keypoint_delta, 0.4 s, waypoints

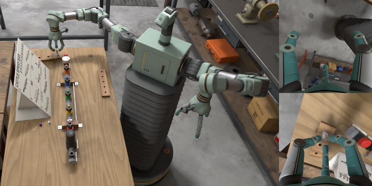R -424 1192 1563, 0 100 0, 26 0 -97, 26, tips 0 -21 146, 18 11 147, -18 10 147. L 372 939 799, 0 100 0, -89 0 46, 142, tips 0 82 147, 71 -41 147, -71 -41 147. Base. Camera 2154, 9 70 71, 99 -13 0

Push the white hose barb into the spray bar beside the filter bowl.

R500531501501500494498500505t500502500i498499500m501499500 L500500500 B500500500
